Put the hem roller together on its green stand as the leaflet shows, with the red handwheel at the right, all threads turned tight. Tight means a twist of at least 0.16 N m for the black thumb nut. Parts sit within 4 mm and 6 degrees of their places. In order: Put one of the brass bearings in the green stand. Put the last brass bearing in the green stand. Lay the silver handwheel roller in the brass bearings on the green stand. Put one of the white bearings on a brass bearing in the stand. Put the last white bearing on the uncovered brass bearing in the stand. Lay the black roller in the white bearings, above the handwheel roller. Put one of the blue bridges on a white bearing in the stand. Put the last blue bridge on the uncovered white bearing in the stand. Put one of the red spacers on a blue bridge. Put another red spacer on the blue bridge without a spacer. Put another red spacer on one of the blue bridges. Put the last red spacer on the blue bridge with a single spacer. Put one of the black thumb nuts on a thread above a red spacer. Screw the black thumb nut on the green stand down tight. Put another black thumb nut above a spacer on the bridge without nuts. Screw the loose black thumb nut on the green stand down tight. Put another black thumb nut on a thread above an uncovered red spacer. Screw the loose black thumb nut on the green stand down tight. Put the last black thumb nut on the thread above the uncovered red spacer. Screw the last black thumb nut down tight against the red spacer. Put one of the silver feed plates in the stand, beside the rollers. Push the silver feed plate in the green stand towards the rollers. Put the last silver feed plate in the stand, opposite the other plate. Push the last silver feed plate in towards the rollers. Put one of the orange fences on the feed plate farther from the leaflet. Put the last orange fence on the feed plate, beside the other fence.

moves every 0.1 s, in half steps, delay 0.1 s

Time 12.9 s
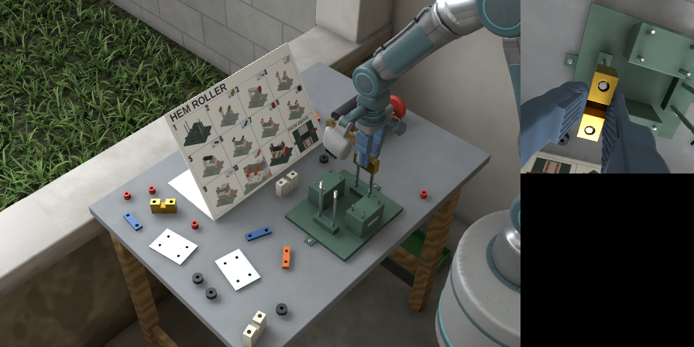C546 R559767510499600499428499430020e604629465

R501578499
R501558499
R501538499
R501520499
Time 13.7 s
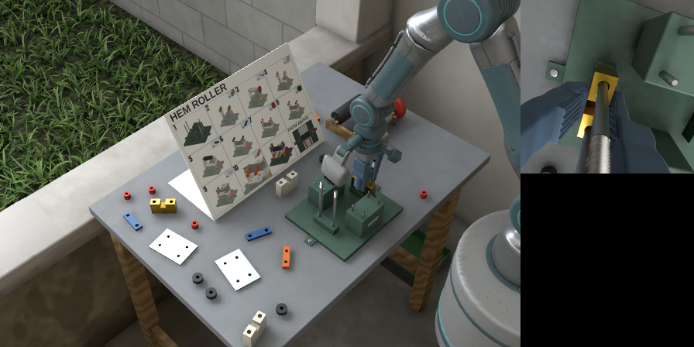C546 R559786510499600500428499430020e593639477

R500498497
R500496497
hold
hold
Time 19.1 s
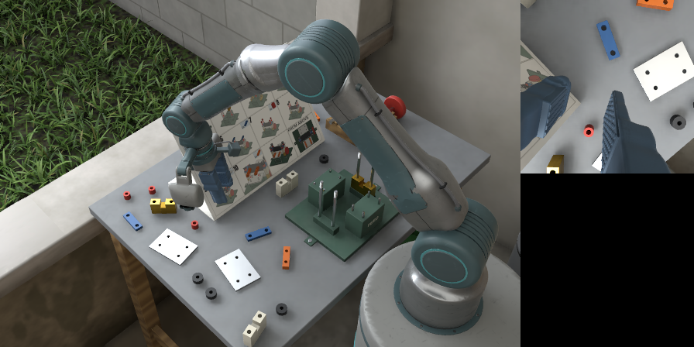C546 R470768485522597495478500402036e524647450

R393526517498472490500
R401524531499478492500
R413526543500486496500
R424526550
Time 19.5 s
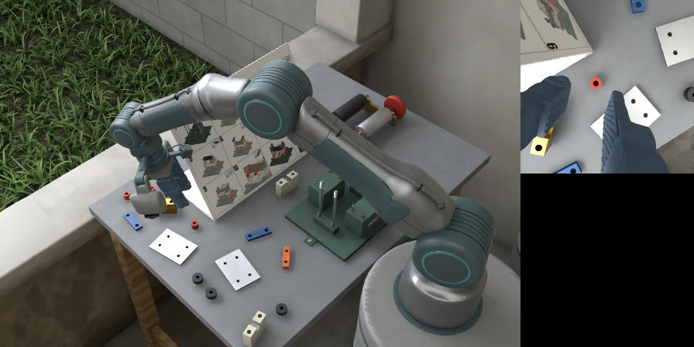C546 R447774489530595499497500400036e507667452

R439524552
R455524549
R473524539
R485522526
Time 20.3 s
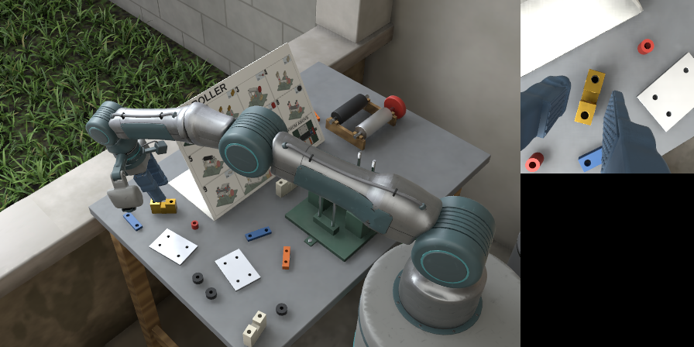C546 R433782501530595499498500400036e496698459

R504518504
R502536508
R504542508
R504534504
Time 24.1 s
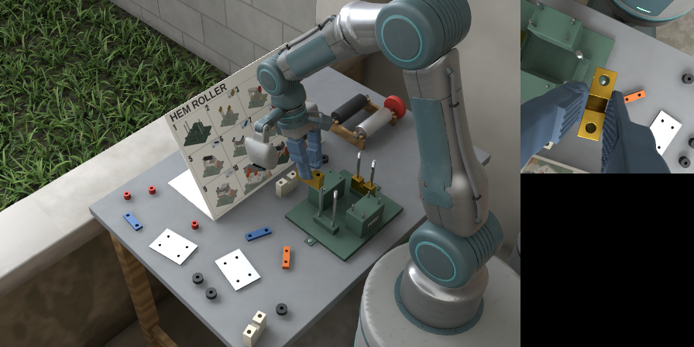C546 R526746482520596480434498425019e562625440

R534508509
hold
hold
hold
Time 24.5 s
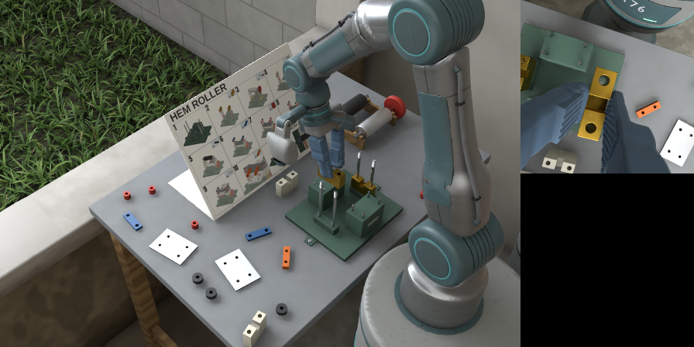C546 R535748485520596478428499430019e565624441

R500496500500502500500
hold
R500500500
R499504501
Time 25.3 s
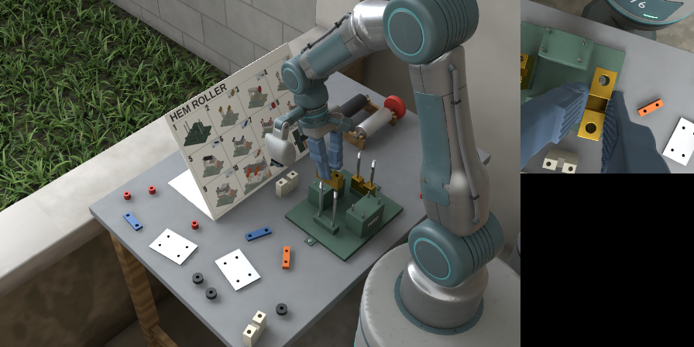C546 R534751486520596478427499431019e563625443

R501508499
R501508499
R501508499
R501508499
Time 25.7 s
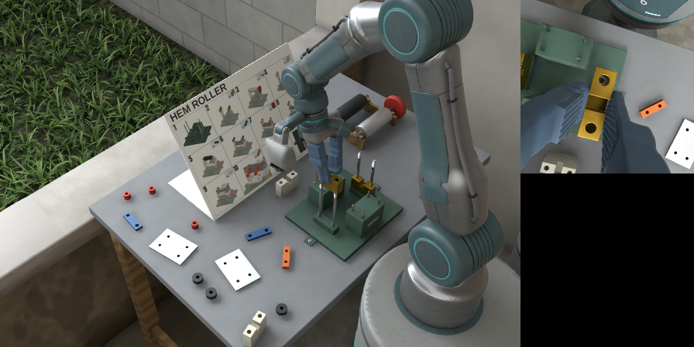C546 R534754485520596478427499431019e562626445

R501506499
R501502499
hold
hold
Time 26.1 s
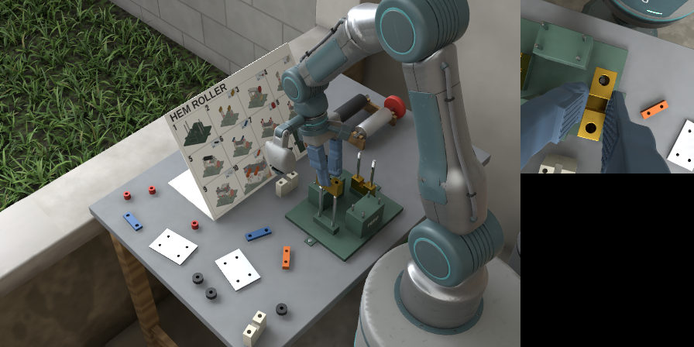C546 R534756485520596478427499431019e561627446

hold
hold
hold
R500496497
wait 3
R501514499
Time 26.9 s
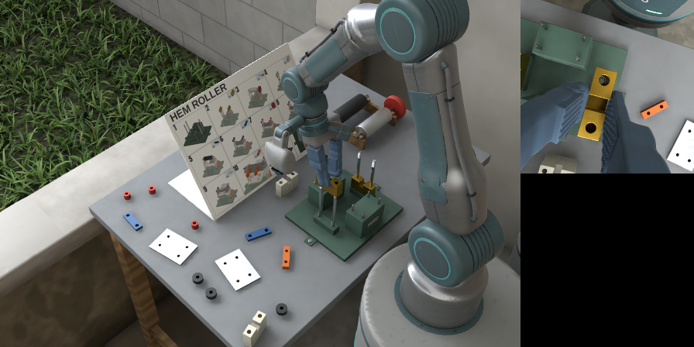C546 R534756485520596478427499431019e561627446

R501534499
R501562499
R500582497
R500588497
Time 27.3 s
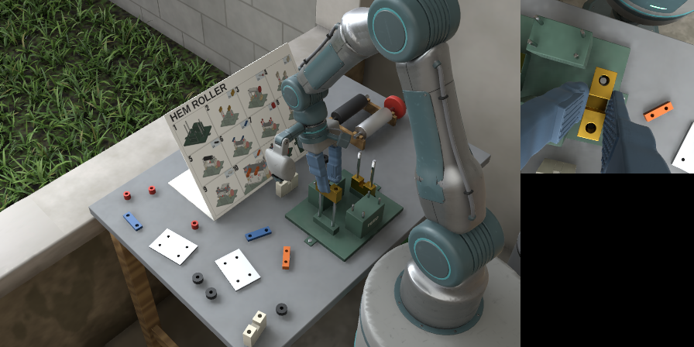C546 R534763485520595478427499431019e558629451

R501580499
R501558499
R501538499
R501522499
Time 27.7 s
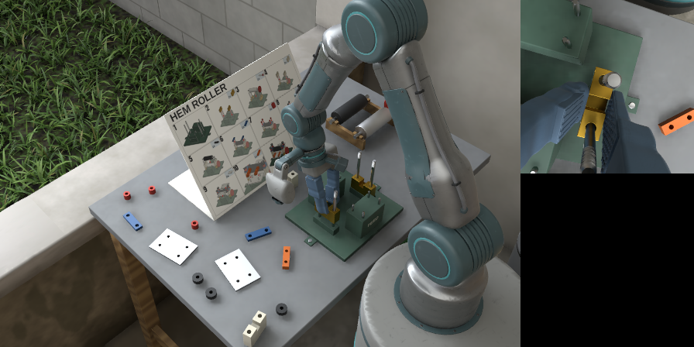C546 R534781485520595477427499431019e550637461

R501514499
R501506499
R500504497500500500510
R500500497500500500508
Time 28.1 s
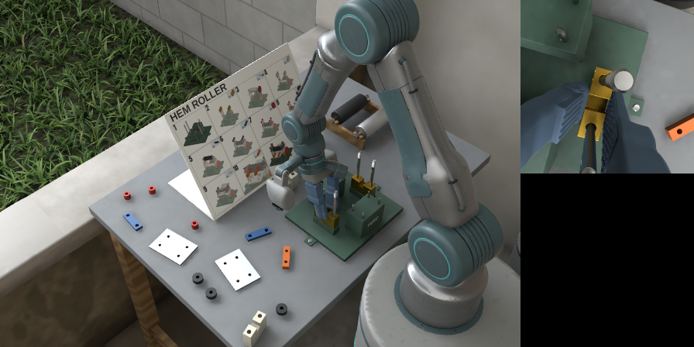C546 R534785485520596478427499431019e548640464

R500498497
hold
R500498497
hold
hold
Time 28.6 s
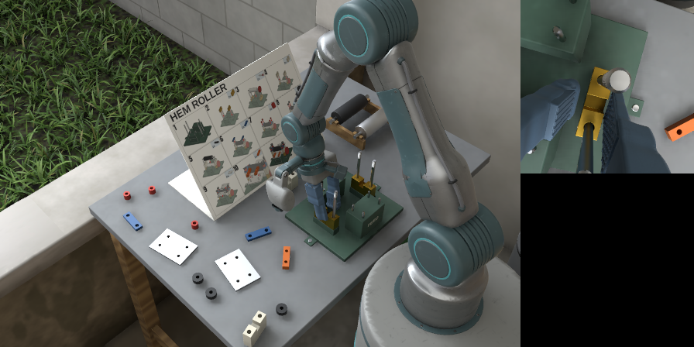C546 R534785485520595478427499431027e548640464

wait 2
R501462499
R501422499
R501384499
R503370500499498501500
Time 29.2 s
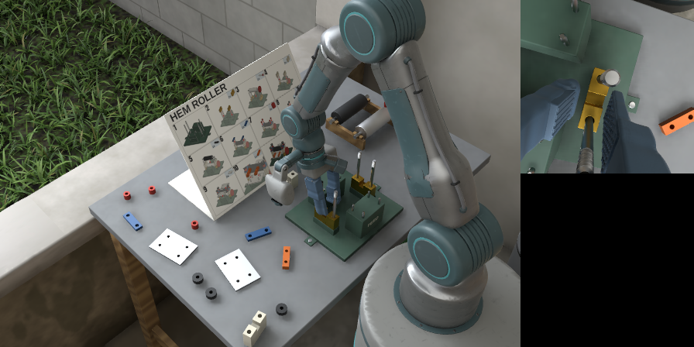C546 R534778485519596478427499431027e551636459

R509372511500488503500
R518390528502474504530
R536426562501462507500
R556462597499452508500
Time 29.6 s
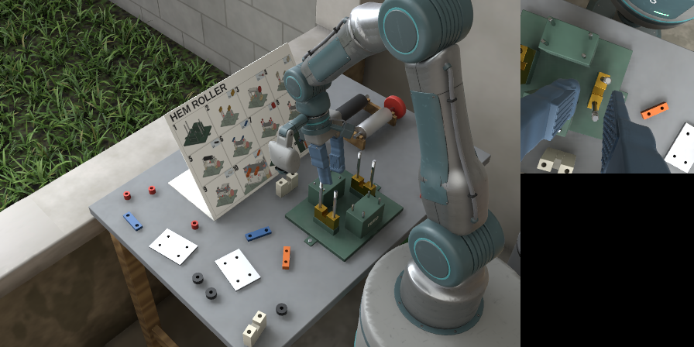C546 R535753487519596481434498425029e563626444

R569496618499448508500
R571514623499446510500
R573526620499446512500
R570532619500444511500
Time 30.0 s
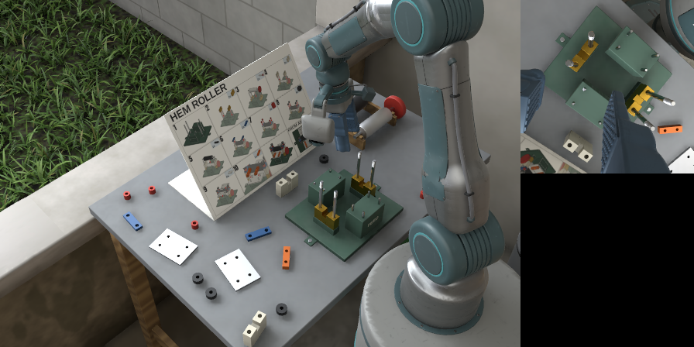C546 R547750510517598486465493407057e568627452

R569538616498444509500
R567542615497446509500
R569546614496446508500
R568548614496446510500
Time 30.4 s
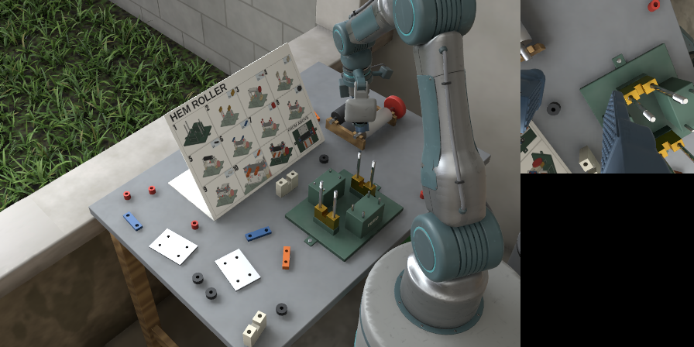C546 R561757534514598489504489401057e571636468

R568550614495446509500
R567554610496446507500
R564556604496448505500
R558556596494450504500
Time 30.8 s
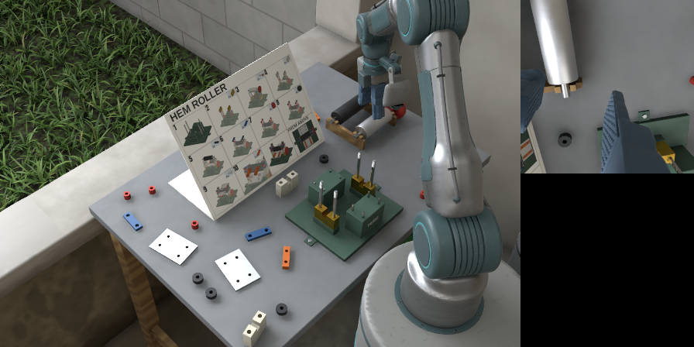C546 R575768558511599489542485410057e577650487

R544550573495460504500
R531544547498472503500
R517524521500484500500
hold
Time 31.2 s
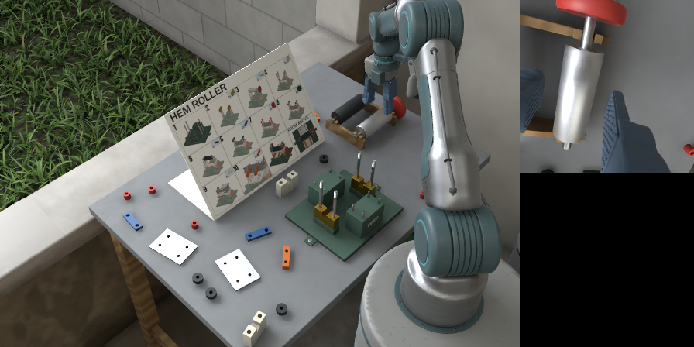C546 R585778574511599487566483427057e581666500

R500498500
hold
R499502499
R500516497
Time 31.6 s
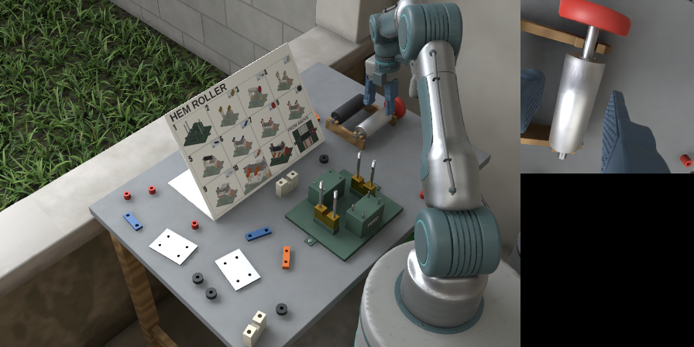C546 R585780575512599488568483429057e581668501

R500532497
R499536499
R497532500
R497524500
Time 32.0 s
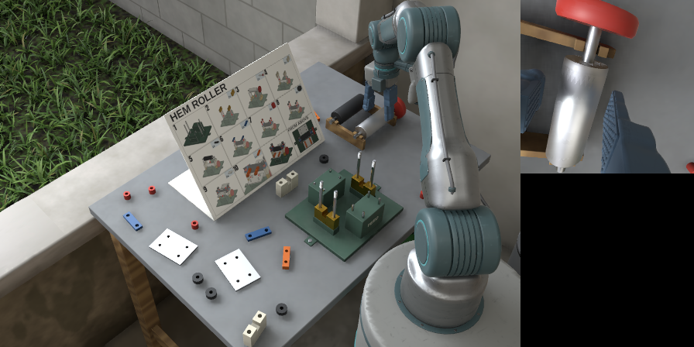C546 R585786575512599488568483429057e581671503

R497516500
R497508500
R499504499
hold
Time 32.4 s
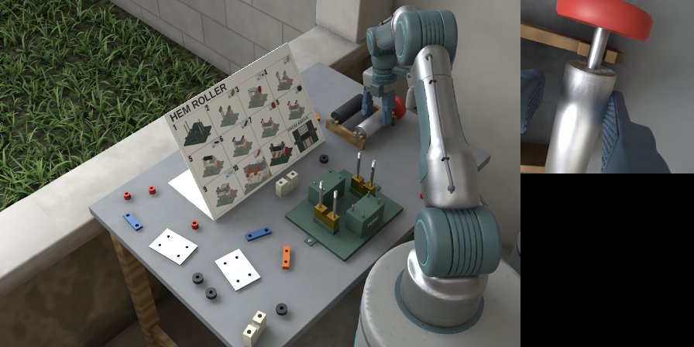C546 R585790576512599488568483429057e581674504

R499498499501498501460
R499498499501498501460
R500496497500500500460
R500496497500500500460
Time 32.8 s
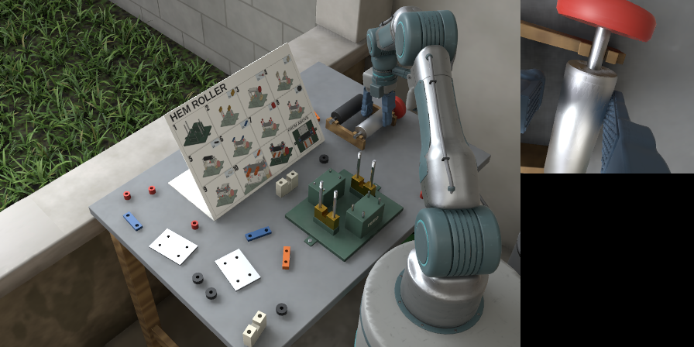C546 R585790576511599488569484429053e581674504

R500496497500500500490
R500496497500500500490
R500496497500500500490
hold
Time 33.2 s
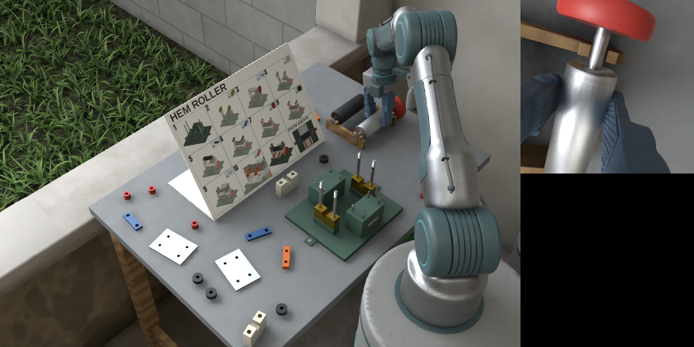C546 R585790576512599488568483429043e581674504

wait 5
R498496496
hold
hold
R498468496
R497440494
R490412493
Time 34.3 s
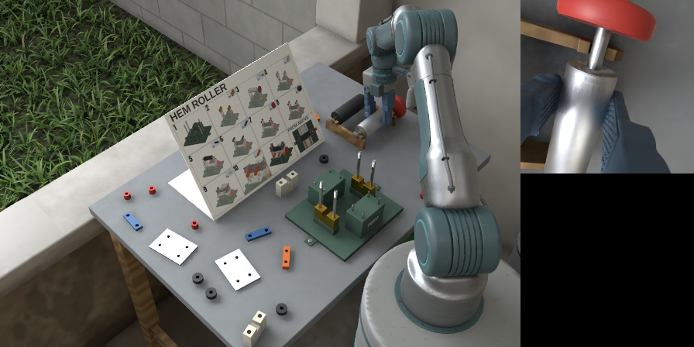C546 R584787575512599487568483429043e581673504

R479400484
R463406469
R450420454
R441436440
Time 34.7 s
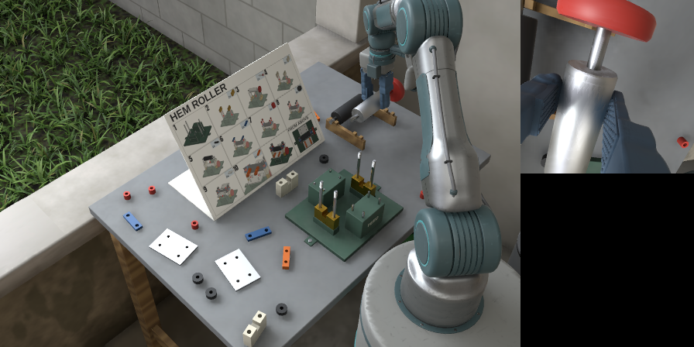C546 R579770571512599488568483429043e579661497

R440444432
R441454425
R446460420
R451464414
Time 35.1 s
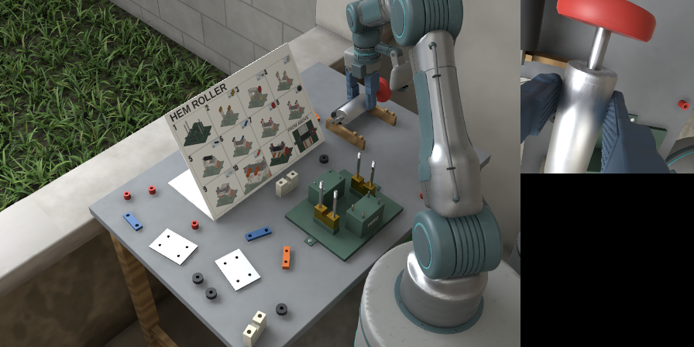C546 R567760557512599488568483429043e574649485

R456468409
R462472405
R469476404
R476478402
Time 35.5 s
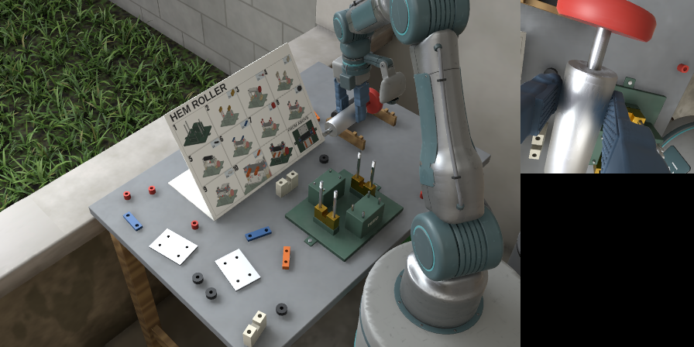C546 R558755538512599488569483429043e571638472

R481480399
R487484399
R494488397
R501492401
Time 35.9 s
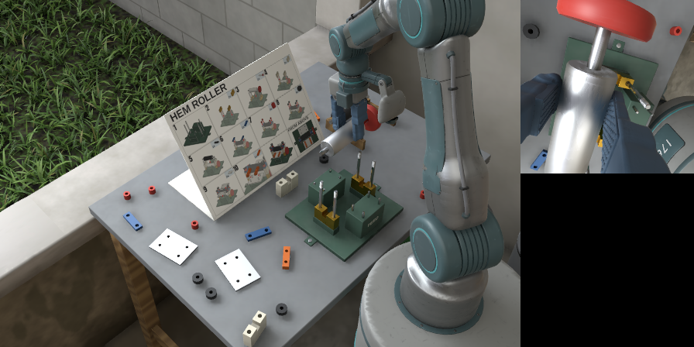C546 R555753518512599488569483429043e571630457

R507496409
R510504430
R508510453
R505506477
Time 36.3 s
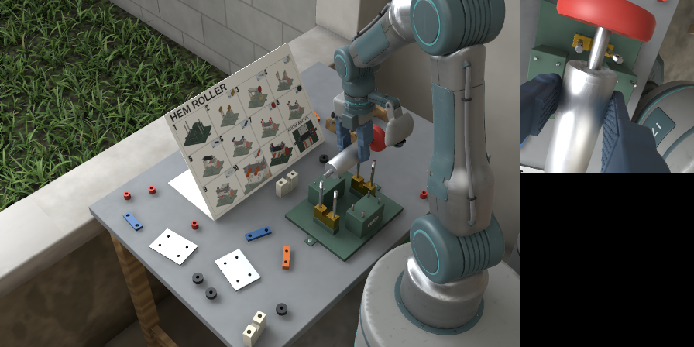C546 R556754501512599488568483429043e573624445

R502500491
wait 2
R500494497
hold
R500516497
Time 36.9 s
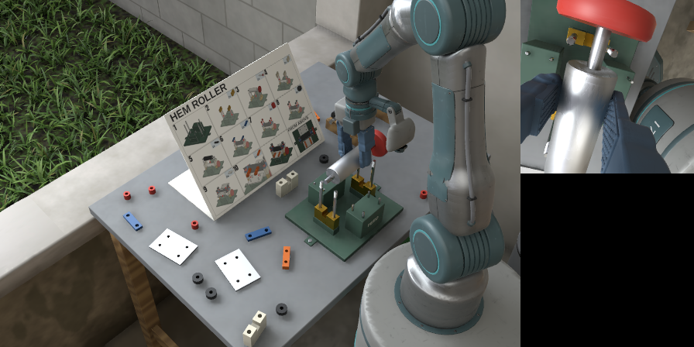C546 R557755499512599487568483429043e573624445

R500556500501500501500
R500582500
R500578500
R501556499
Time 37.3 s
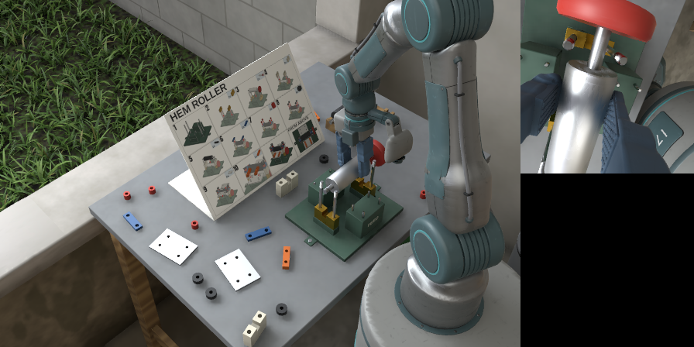C546 R557765500511599487568483429043e570627453

R500536497
R500520497
R500512497
R500510500
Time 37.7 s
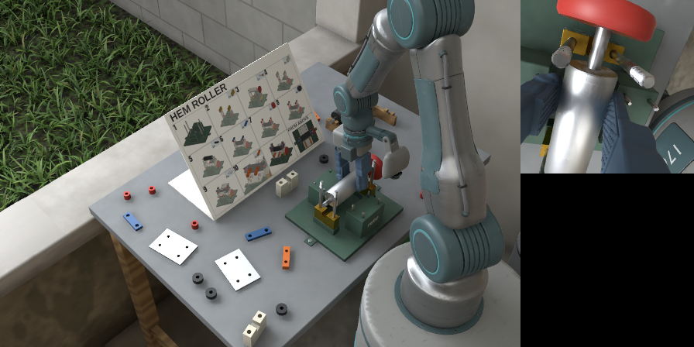C546 R557776500511599488568483429043e567632460

R500512500
R500510497
R500502497
hold
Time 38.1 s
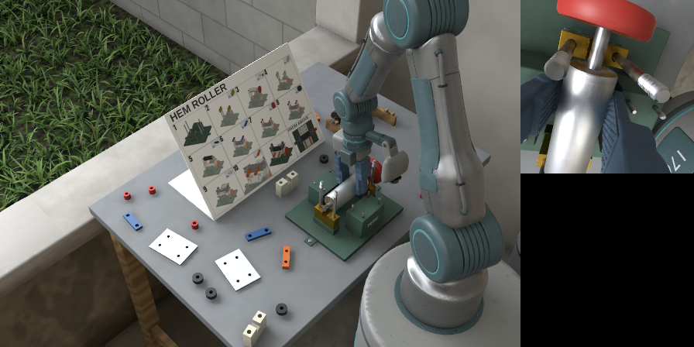C546 R557779500511599488568483429043e566633463

hold
R499496499
R499498499
R500500497
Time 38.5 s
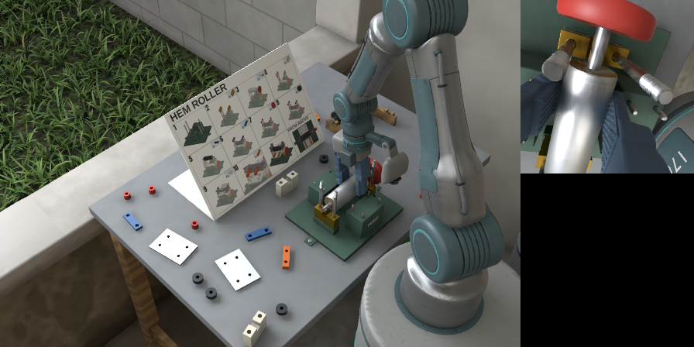C546 R557779500511599488568483429043e566633463

R501504499501500501510
R503502497500500500504
R501496496
hold
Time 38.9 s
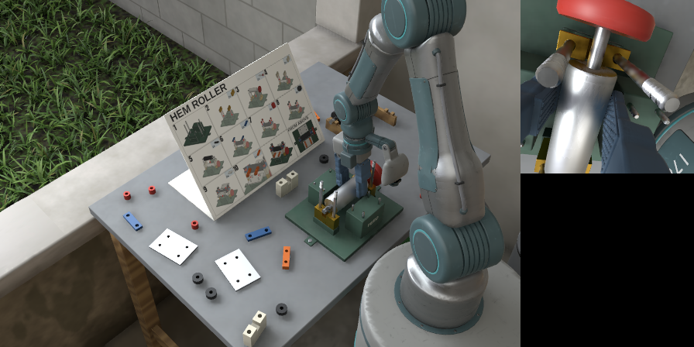C546 R557781500511599488568483429046e566634464

hold
hold
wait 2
R500460497
R499422499501500501500
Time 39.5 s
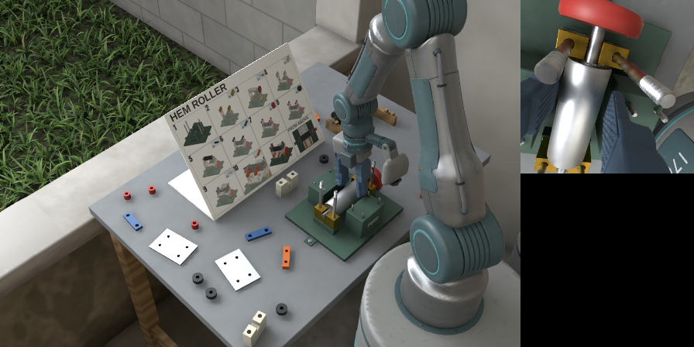C546 R557780500511599488568483429047e566634464

R489402503502500504500
R471414511498500509489
R431446531495502514500
R393480548492504520500
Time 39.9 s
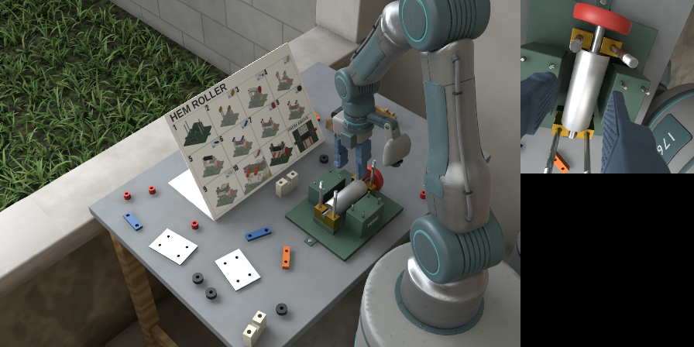C546 R554764501508599488569486429047e571627452

R371512558493504523500
R370534558493502526500
R382556550496502526500
R400570544496504526500
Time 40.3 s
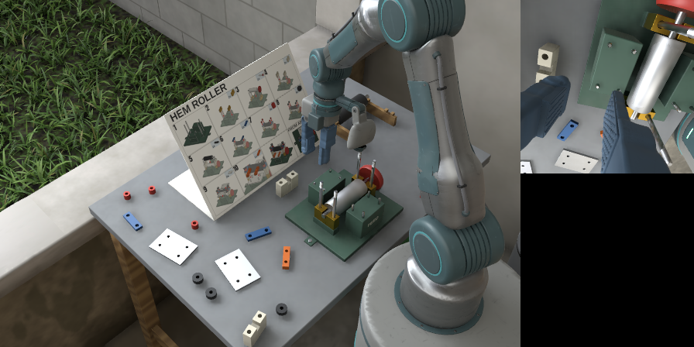C546 R530764512494598483569492428036e563633462

R432572530497504521500
R464564516496502516500
R487538502499502510500
hold
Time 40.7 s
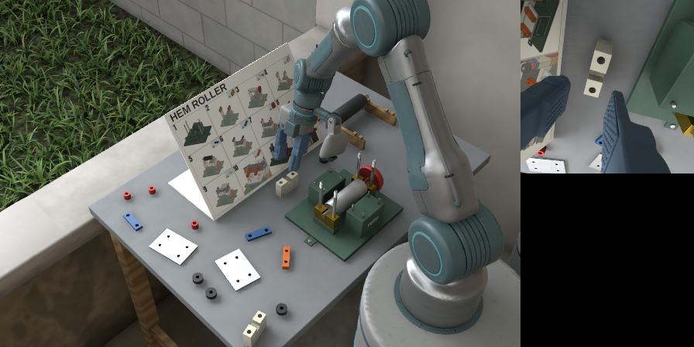C546 R515778519480596480569499427036e555645475

hold
hold
hold
hold
R500500500
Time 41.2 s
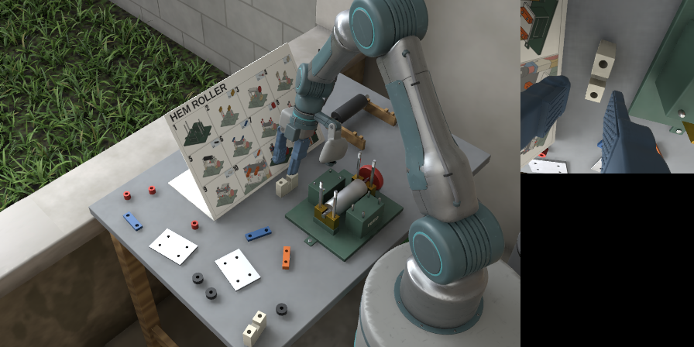C546 R515780519478595480568500427036e555646477

hold
hold
hold
R500518497
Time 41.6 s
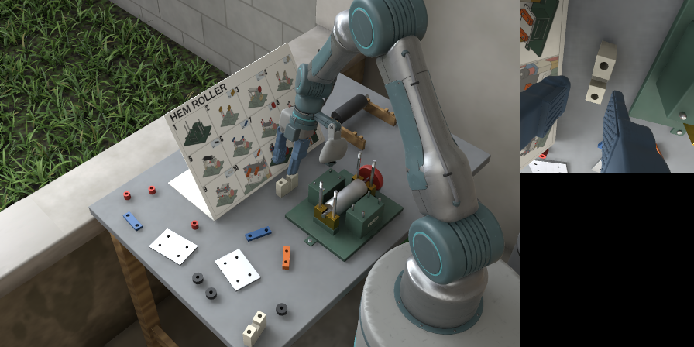C546 R515780519478595480568500427036e555646477

R498536496
R498542496
R499534499
R499524499
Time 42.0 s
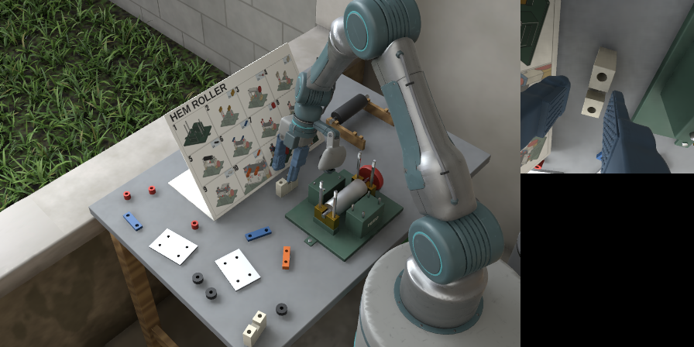C546 R514787519478595480568500427036e554649480

R497518500
R499510501
R500504500
hold
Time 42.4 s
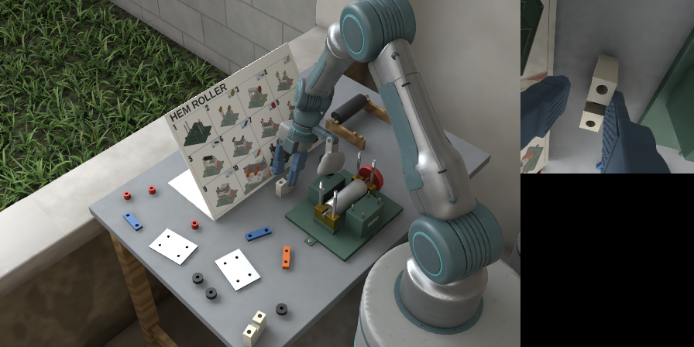C546 R514791520478595480568500427036e552652482

R500498497500498500464
hold
hold
hold
hold
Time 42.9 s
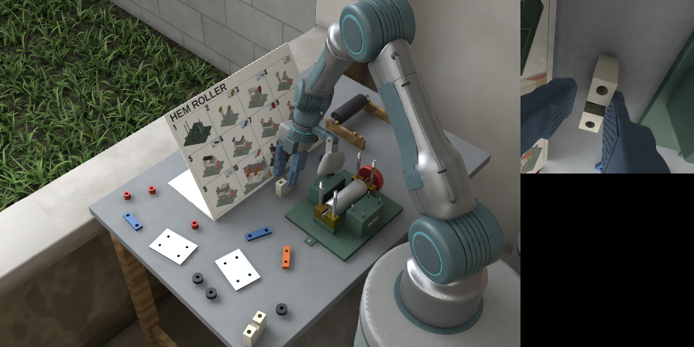C546 R514791520478595480569500427020e552653483

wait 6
R500496497
hold
hold
hold
R501466499500514500500
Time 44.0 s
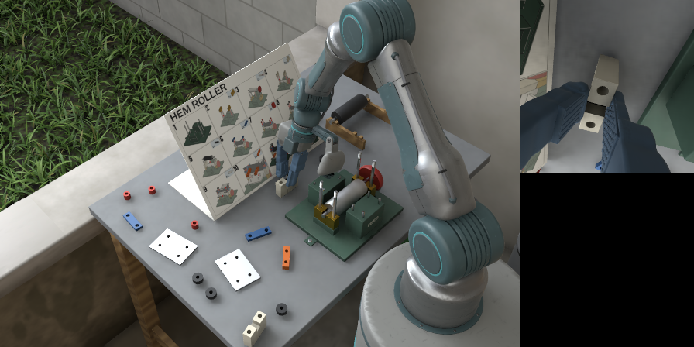C546 R514791519478595480569500427019e552653482

R504432498500530500500
R511398496503550500500
R519386495500564500500
R535382493500572500500
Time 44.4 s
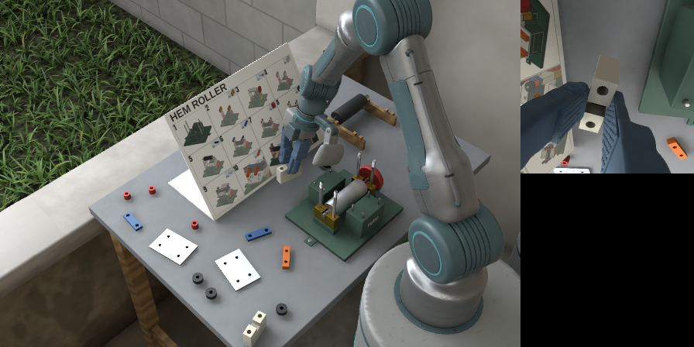C546 R515776519474596487547501412019e557644475

R551388490497574501500
R568400483498574501500
R584414478498574500500
R598430477500574498500
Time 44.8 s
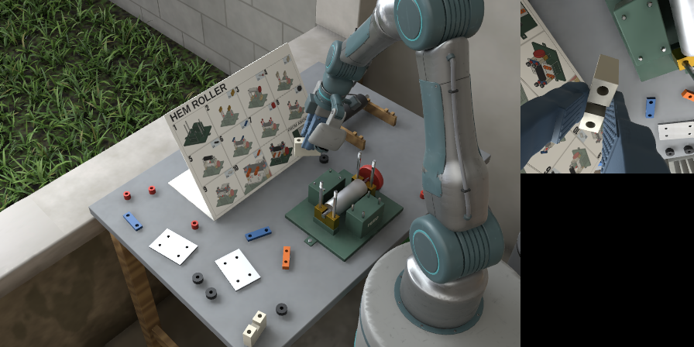C546 R527754517469595502495500400019e569628455

R606444475500572498500
R609462473500570500500
R604478474499564498500
R581498481499552498500
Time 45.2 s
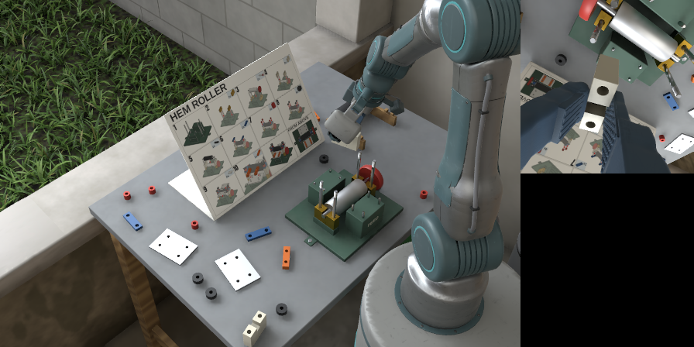C546 R549744512473595517446500416019e580621434

R555512487499538498500
R527514492499520498500
R510504496
hold
